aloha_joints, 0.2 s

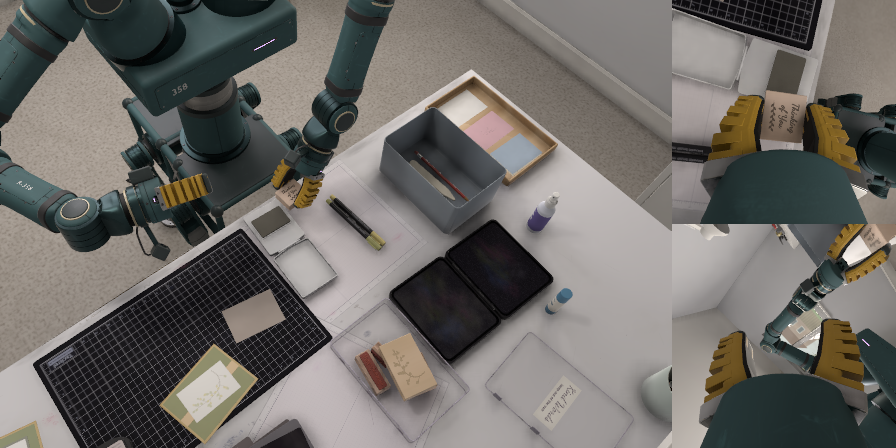R joints 91 97 89 113 148 -55 47, 466 -231 242, 26 97 0, -55 15 -82, 67. L joints -6 60 3 114 87 13 16, 474 -58 63, 5 -59 -81, -100 -9 0, 42. Torso joints 114. Camera 991 -418 1037, -36 34 -87, 64 77 4
[-0.104, 1.054, 0.059, 1.982, 1.511, 0.220, 0.286, 0.48, 1.591, 1.695, 1.559, 1.980, 2.577, -0.964, 0.812, 0.77, 0.114]

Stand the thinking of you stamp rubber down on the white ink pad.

[-0.147, 1.111, 0.096, 1.922, 1.557, 0.180, 0.292, 0.37, 1.590, 1.695, 1.559, 1.979, 2.577, -0.964, 0.812, 0.76, 0.114]
